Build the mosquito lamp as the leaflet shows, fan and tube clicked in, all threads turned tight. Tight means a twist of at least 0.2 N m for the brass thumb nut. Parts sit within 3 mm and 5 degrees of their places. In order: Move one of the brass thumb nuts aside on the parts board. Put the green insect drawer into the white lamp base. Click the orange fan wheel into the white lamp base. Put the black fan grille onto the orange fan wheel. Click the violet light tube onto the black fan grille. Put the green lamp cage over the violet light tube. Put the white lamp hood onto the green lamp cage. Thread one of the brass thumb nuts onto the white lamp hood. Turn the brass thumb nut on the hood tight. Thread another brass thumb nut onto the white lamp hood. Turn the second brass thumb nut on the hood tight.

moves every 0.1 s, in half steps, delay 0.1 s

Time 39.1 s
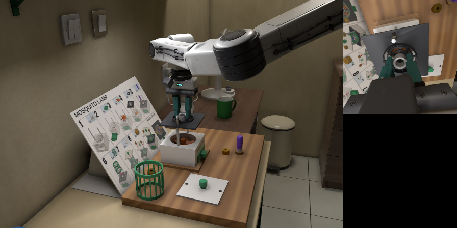C523 R505610499501600500595499467027e536542423

R500566500e508526510
R500556500
R502538500
R500522500
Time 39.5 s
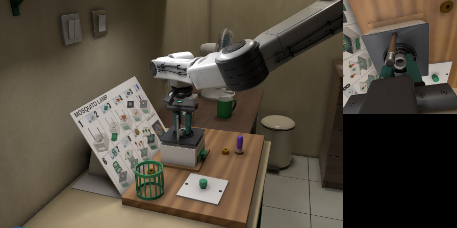C523 R505622499501600500595499467027e538546425

R500510500
hold
hold
R502502500500500500513
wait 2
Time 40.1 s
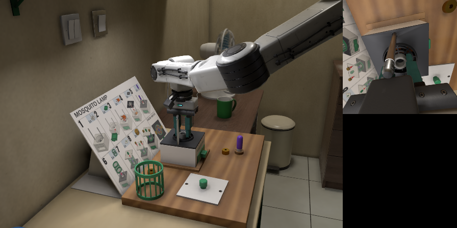C523 R505624499500600500594499467027e538548425

hold
R500498500
hold
hold
hold
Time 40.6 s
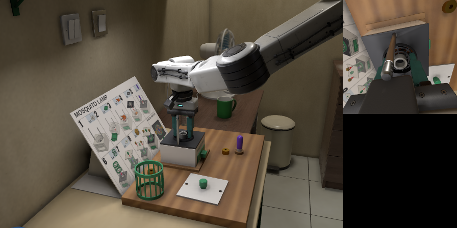C523 R506624499501600500594499467040e538548425

R502486498
R511476496500500500497
R533472486
R561478476
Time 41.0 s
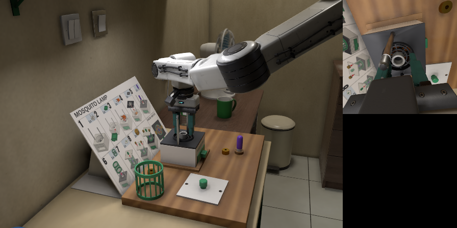C523 R507621498500600500594500467040e538547424

R590488473e521504449
R611496481e524510456
R620498497e521518475
R621500518e514524499
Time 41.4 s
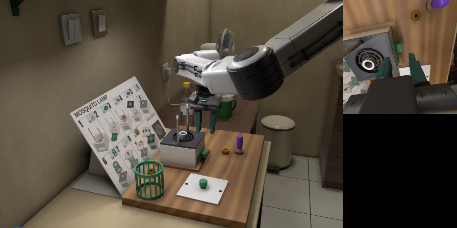C523 R531618494500600500594500467037e544549413

R609500536
R593502545500502500500
R571512545
R552520540500500500500
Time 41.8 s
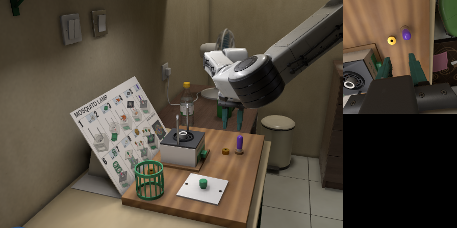C523 R549619501500600500594500466037e544553417

R534520526
R520516516
R507510507
hold
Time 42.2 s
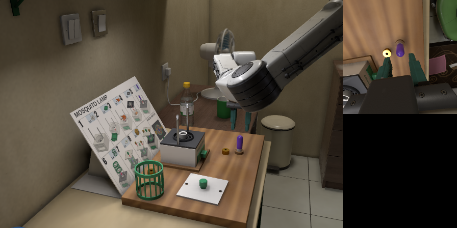C523 R556623506500600500594500467037e545558424

hold
hold
R500518500
R500538498
R502552498
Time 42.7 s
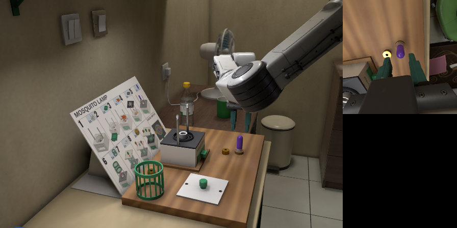C523 R556626506500600500594500467037e546560425

R500558498
R500552500
R500540500
R500522500
